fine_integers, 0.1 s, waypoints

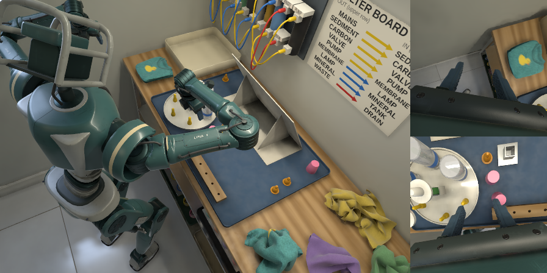R 415 -169 998, 25 -9 -97, -33 -94 0, 55. L 398 391 1091, 35 24 -91, 57 -82 0, 59. Base. Camera -227 -614 1877, 51 31 -80, 58 -81 6
41453,-16929,99773,30270,-5171,4036,5480,39787,39084,109086,-28115,-8851,-6218,5870,0,0,0

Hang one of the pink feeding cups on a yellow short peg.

38349,-21819,93336,29836,-6734,3917,5480,39879,39039,109088,-28109,-8849,-6222,5924,11,-24,-4
